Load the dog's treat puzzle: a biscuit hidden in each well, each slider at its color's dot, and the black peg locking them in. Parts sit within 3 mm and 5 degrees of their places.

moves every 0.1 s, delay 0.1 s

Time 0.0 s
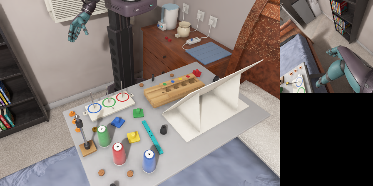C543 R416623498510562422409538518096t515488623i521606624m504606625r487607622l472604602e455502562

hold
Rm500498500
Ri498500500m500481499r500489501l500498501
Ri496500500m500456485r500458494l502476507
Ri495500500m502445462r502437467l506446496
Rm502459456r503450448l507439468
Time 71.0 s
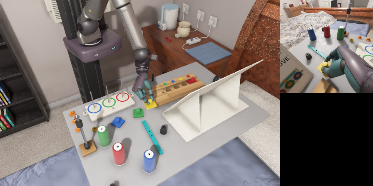C543 R515665423550577460433504426006t515532624i515561625m507545563r490542556l478542551e472547478

R528495558503495501500
R526499552503496501500
R520504541502497501500
R513508526
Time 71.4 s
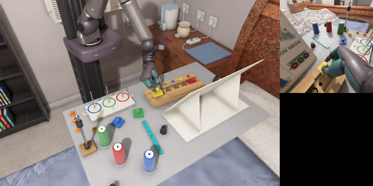C543 R523665438550578464436506423006t515532624i515561625m507545563r490542556l478542551e475546484

R506509513
R501506505501499500500
hold
hold
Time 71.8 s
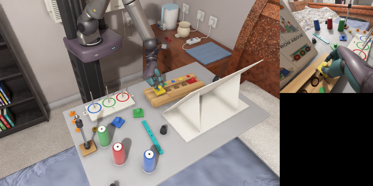C543 R525668442551579465437506422006t515532624i515561625m507545563r490542556l478542551e477548485

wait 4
R499499499
hold
hold
R499502499499501501500
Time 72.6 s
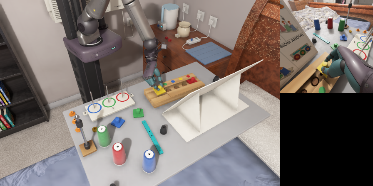C543 R525667441551579465437506422006t515532624i515561625m507545563r490542556l478542551e477548485

R501506499
R502509498
R503510498499500500500
R502509500495500498500
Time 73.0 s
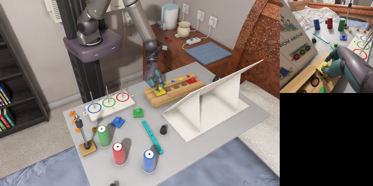C543 R526670441549579464437505423006t515532624i515561625m507545563r490542556l478542551e479550484

R500507502492500496500
R498506504490500495500
R498504504490500495500
R500503504
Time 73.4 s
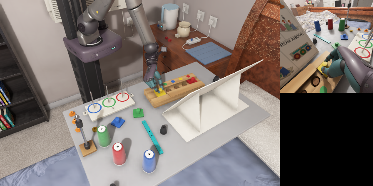C543 R526672441553574457437500423006t515532624i515561625m507545563r490542556l478542551e485554485

R504501505496500498500
R506500505
R507499504
R505499503
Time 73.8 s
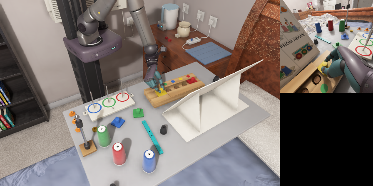C543 R528672443554571455437499423006t515532624i515561625m507545563r490542556l478542551e487556486

hold
hold
hold
hold
R505500503
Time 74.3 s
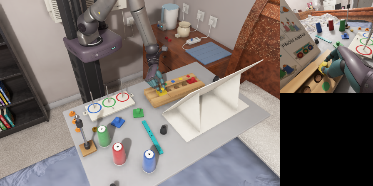C543 R529672443554571455437499423006t515532624i515561625m507545563r490542556l478542551e487556487

R512500507
R524500513
R534500517
R542500521
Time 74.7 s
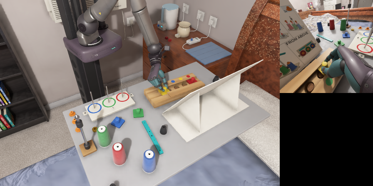C543 R535672446554571455437499423006t515533624i515561625m507545563r490542556l478542551e490558488

R546500523
R547500524
R546500523
R540500520
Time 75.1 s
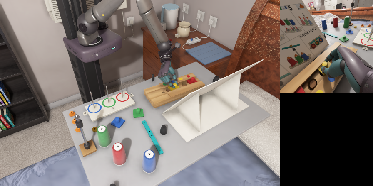C543 R550672453554571455436498423006t515533624i515561625m507545563r490542556l478542551e495563491

R533500517
R523500512
R515500508
R510500505
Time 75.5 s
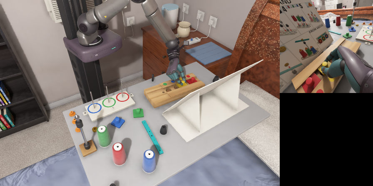C543 R560672458553571454436498423005t515533624i515561625m507545563r490542556l478542551e498567493

R508500504t501512497i502486496r500501500
R505500503t501504499i501495499
Rt500499500i500501500r500499500
Rt500497500i500503500r500499500
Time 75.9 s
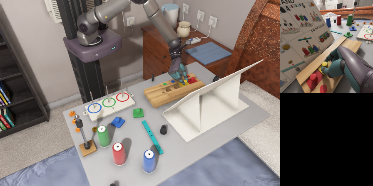C543 R562672459554571455437499423007t516532624i515563626m507545563r490542556l478542551e499568494

Rt500495500i500505500
Rt500494500i500505500m500500502r500500503l500499504
Rt500496500m500499507r500499504l500499503
Ri500501500m500499509r500499507l501498505
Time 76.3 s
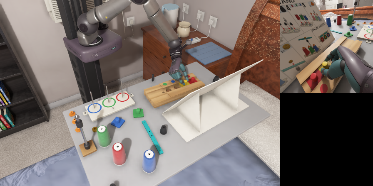C543 R562673459554571455437499423016t515526624i515568626m507544568r490541560l478541554e499568494

Rm500498505l500500503
Rm500499503r500500504l500501503
Rm499500502r500500502l500500502
Rr500500502
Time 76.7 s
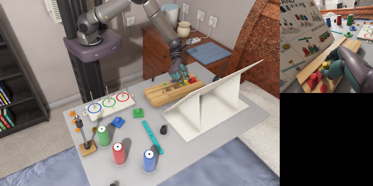C543 R562673459554571455437499423015t515525624i515568626m506543573r490540565l478540557e499568494

Rm500501502
Rl501500501
hold
R499495500
R499489500l500499501
R494478498
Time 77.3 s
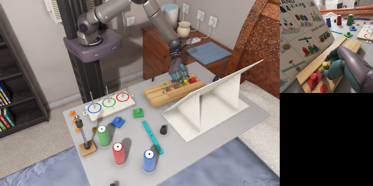C543 R562672459554571455437499423016t515525624i516568626m507543574r490540566l479540559e499567494

R487467493500502500500
R475462485500504500500t500495500i500506500
R461466476501507501500
R449475469502510501500
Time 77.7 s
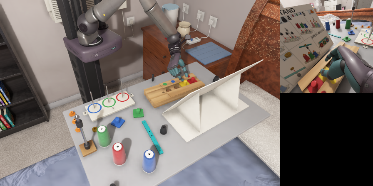C543 R554660454551572453433499426022t515521624i516573626m507543574r490540566l478539559e492559492

R442484465502511501500t500498500
R439491463502512501500
R438496463502512501500
R438500462501512501500
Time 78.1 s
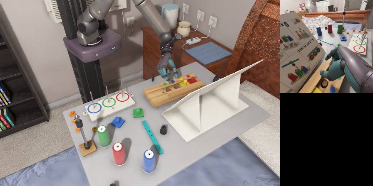C543 R537658444545573449425500434024t515520624i516574626m507543574r490540566l478539559e482551488

R438503462502512501500
R438505463502512501500
R438507463502512501500
R438508463501512501500
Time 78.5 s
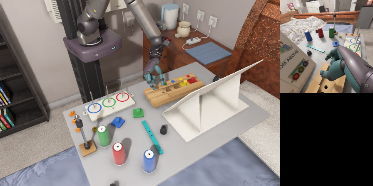C543 R517659432538574445417500444024t515520624i515574626m507543574r490540566l478539559e475547483

R439509462501512501500
R439509462502512501500
R439510462502512501500
R439511462502512501500
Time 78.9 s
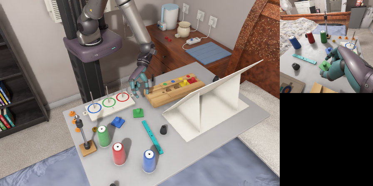C543 R495663418528576441410500457024t515520624i515574626m507543574r490540566l478539559e470547478

R439512462502512501500
R442514463502511501500
R448515465502510500500
R458516471501508500500
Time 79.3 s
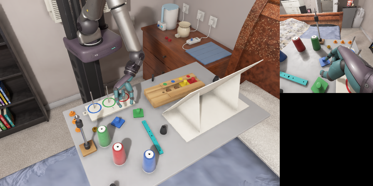C543 R479667407521577440406500467024t515520624i515574626m507543574r490540566l478539559e466548471

R472515479500506500500
R485513488
R494508494
hold
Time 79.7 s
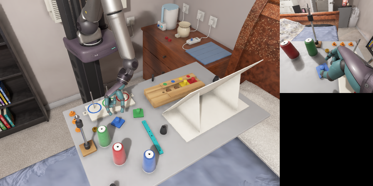C543 R472671402518578440404500472024t515520624i515574626m507543574r490540566l478539559e466552466

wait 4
R500499501
hold
hold
hold
R500505499t500505500i500495500
R501511497t500505499i500494499
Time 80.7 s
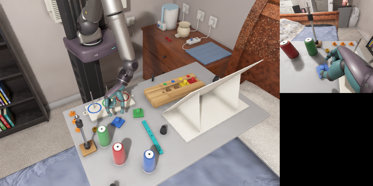C543 R472672402518578439404500472024t515520624i516574626m507543574r490540566l478539559e467552466

R501516495t500504500
R501518494t500504499i500495499
R501516494t500502500i500497500
R501514495t500503500
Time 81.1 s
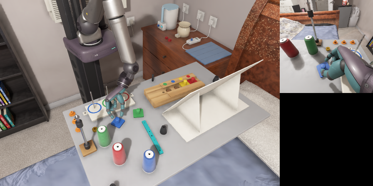C543 R472677400518578439404500472014t515526624i516567625m507543574r490540566l478539559e469557463

R500509497i500497501
Rt500503500
Rt500503500i500495500
Rt500503501i500494500
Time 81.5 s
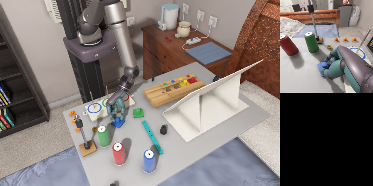C543 R473680399518578439404500472010t515529624i516564626m507543574r490540566l478539559e470559461

R499500501t499503501i500494500
Rt500502500i500496499
R499497501t500509497i501491496m500500498r500500498l501500499
R500492501t501515494i502485494m500500497r500500497l501500497
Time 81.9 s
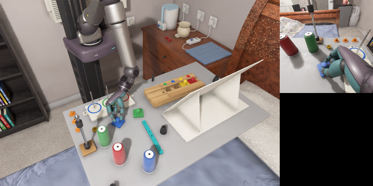C543 R473680399518577439404500472008t515529625i515561626m507543574r490540566l478539559e470559461

R504484505501497500500t502517494i503484494m500500497
R512476511501493500500t502518494i503484494m500500497r500500497l501500497
R522473519502487500500t502517495m500500497r500500497
R531474527503482500500m500500497l501501498
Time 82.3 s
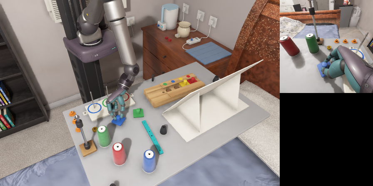C543 R476674402522578442406500466006t515531624i516560625m507544570r490540562l479539555e468553466

R537478532503479500500m500500497r500500497l500500498
R539483534503478500500
R541486534503477500500m500500497r500501497l500500498
R541489534504477500500
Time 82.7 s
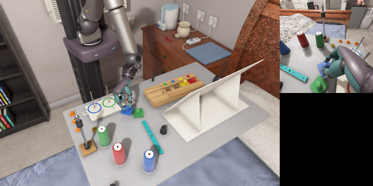C543 R487668411533580450415502447006t515531624i516560625m507544567r490540559l479539553e466546474

R541490534504477500500m500500497r500501498
R540492534504477499500m500501498r500501498l500501499
R541493534503477499500
R541494534504477499500
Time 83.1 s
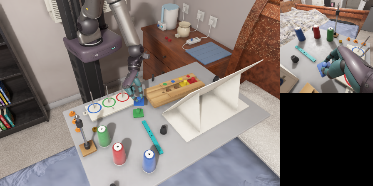C543 R501665422544582463431504428006t515531624i516560625m507544564r490541557l479540552e465543479

R541495534504477500500m500500499r499502499l500501499
R541496534504477500500
R539499532503478500500
R536502529503480499500
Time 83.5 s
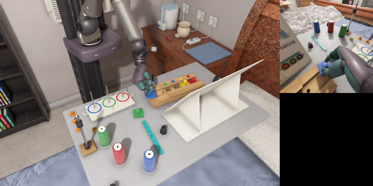C543 R515664433552583478451508413006t515531624i516560625m507545563r490543556l478541551e465541482

R528506522502484499500
R517510515502489499500
R508510508
hold
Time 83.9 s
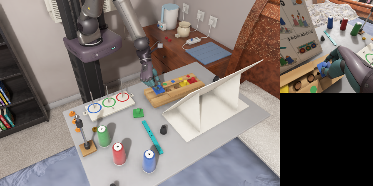C543 R524666441555583490467510406006t515531624i516560625m507545563r490543556l478541551e467543481

hold
R499500500500500500500
hold
hold
R499502499501502501500
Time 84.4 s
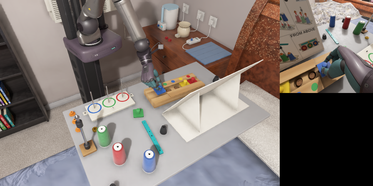C543 R525667441555583490468510406006t515531624i516560625m507545563r490543556l478541551e468543481

R500505498501503501500
R501508497
R502510497
R501509499496501499500t503517495
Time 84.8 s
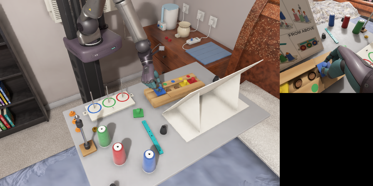C543 R526670441554584490466511407006t515531624i516560625m507545563r490543556l478541551e469545480

R499508501492500497500
R498506504490500496500
R498504505490500495500
R502502505493500496500
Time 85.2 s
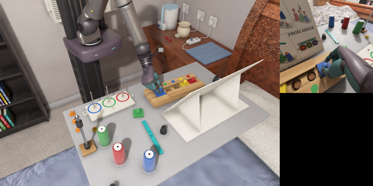C543 R526672441556581482466504406006t516531624i516560625m507545563r490543556l478541551e474549478

R505501505
R507500505
R507499504
hold
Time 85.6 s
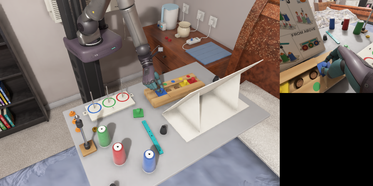C543 R528672442558579480466501406006t516531624i516560625m507545563r490543556l478541551e476550479

R502499502
hold
hold
hold
hold
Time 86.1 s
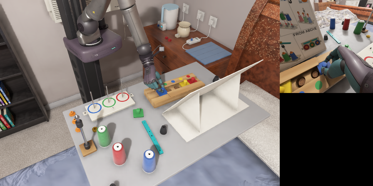C543 R529672443558579480466501406006t516531624i516560625m507545563r490543556l478541551e477551479

hold
hold
R498499499
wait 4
R503500503
R509500506
R521500511
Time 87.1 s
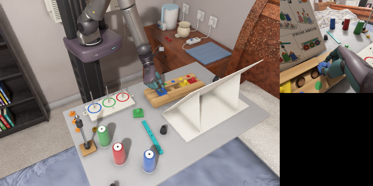C543 R529672443558579480466501406006t516531624i516560625m507545563r490543556l478541551e477551479

R530499515
R537500519
R539500520
R534500517
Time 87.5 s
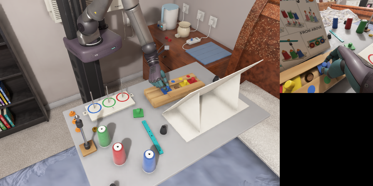C543 R539672447558579480466501406006t516531624i516560625m507545563r490543556l478541551e482553482

R525500513
R517500509
R512500507i502485495
R509500505
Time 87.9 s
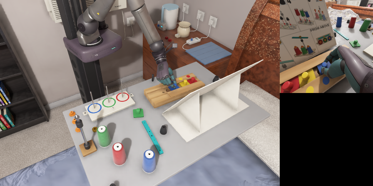C543 R547672452558579480466501406006t516531624i516560625m507545563r490543556l478541551e485555484

R507500504t502513496i501488496
Rt501504499i501496499
R502499501t500499500i500501500
Rt500497500i500503500
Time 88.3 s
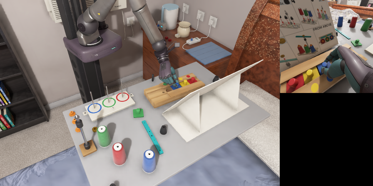C543 R550672453558579480466501406007t516530624i516561625m507545563r490543556l478541551e486556484

Rt500495500i500504500
hold
Rt500498500i500504500m500499503r500499502l500499501
Rm500499506r501496504l501498505
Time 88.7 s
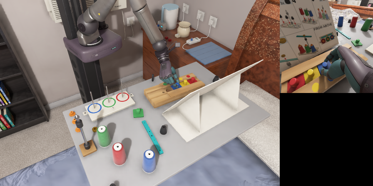C543 R550672453558579480466501406014t516526624i516565626m507545563r490543556l478541551e486556484

Rt499500500i499502500m499500507r500499505l500499504
Rm499500506r500499503l500499503
Rm500500505r500501504l501499504
Rm500499503l501499504
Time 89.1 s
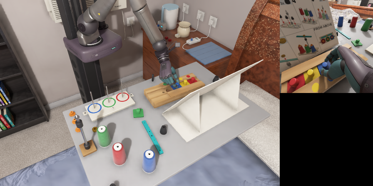C543 R550672453558579480466501406015t515526624i515568626m506544571r490541561l478540555e486556484

Rm500500502r500501503
Rm500500502r500500502
Rl500500501
R498497500r500499501
R496492498r500499501
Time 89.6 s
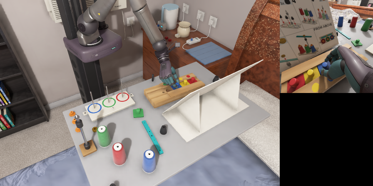C543 R550672453558579480466501406015t515526624i515568626m506543574r490541565l478539559e486556484

R487487493500503499500t500494500i500506500
R474484484500505499500
R459485475500509500500r500500501
R448488467499511500500
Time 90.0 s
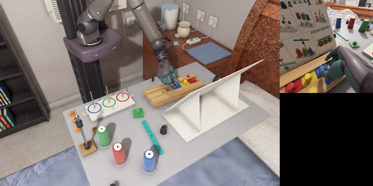C543 R544668449558579477462501408023t515520624i515573626m506543574r490540566l478539559e481552484

R442492464499512500500
R439495462499512500500
R438497461500513500500
R437498460500513500500
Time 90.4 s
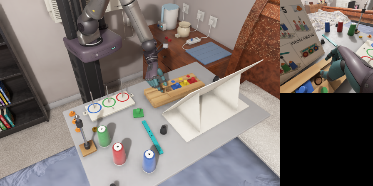C543 R525666437554578469450500414024t515520624i515574626m506543574r490540566l478539559e474547481

R437500460499513499500
R438502460499513500500
R442505461499512500500
R447508463500512500500
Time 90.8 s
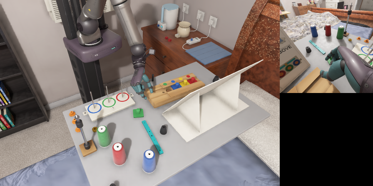C543 R505667424549578461438500422024t515520624i515574626m506543574r490540566l478539559e468546477

R459511470500509500500
R474514479500506500500
R488512488
hold
